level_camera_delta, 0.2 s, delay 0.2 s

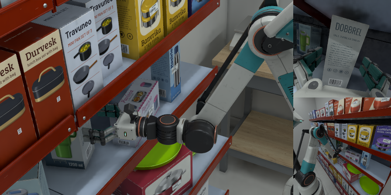R -232 860 1160, -97 0 24, 24 0 97, 120. Camera 1021, -3 56 83, 100 6 0

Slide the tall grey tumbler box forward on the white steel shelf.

R453500513500499500500
